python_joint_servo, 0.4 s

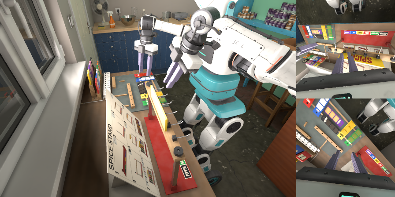R joints 104 32 -84 107 100 -98 42, 427 -102 242, 10 1 -99, -56 83 -5, 49. L joints 127 65 -93 117 119 -85 63, 399 201 339, 23 -35 -91, -7 93 -37, 17. Torso joints 352. Base. Camera 605 701 664, -19 -78 -60, -97 26 -3
right.servo_j([1.819, 0.552, -1.464, 1.863, 1.746, -1.703, 0.736])
right.gripper.move(0.049)
left.servo_j([2.216, 1.135, -1.626, 2.040, 2.069, -1.479, 1.099])
left.gripper.move(0.017)
torso.move(0.352)
base.move(0.000, 0.000, 0.000)

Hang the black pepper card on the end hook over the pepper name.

right.servo_j([1.665, 0.824, -1.487, 1.885, 1.731, -1.716, 0.106])
left.servo_j([2.129, 1.014, -1.590, 2.129, 2.147, -1.219, 1.361])
